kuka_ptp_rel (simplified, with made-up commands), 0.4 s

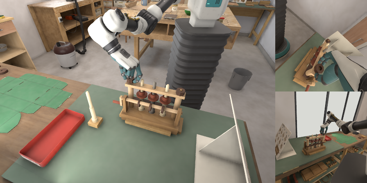R joints 50 39 55 64 -107 -82, 508 -466 237, 1 0 -100, 32 95 0, 32, tips 18 23 124, 25 70 126, 7 71 125, -10 43 57, -22 42 52. Torso joints 447. Base. Camera 1037 -430 607, -76 0 -65, -1 100 1

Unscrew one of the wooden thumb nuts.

PTP_REL {A1 -19.51, A2 8.04, A3 25.72, A4 5.84, A5 20.51, A6 37.87}
GRIP(43.5)
SET_thumb({thumb_x -1.9, thumb_y -4.7, thumb_z 0.1})
SET_index({index_x -0.7, index_y 5.2, index_z -0.2})
SET_middle({middle_x 0.0, middle_y 1.6, middle_z -0.2})
SET_ring({ring_x 0.2, ring_y -4.2, ring_z 5.9})
SET_little({little_x 0.5, little_y -1.1, little_z 3.0})
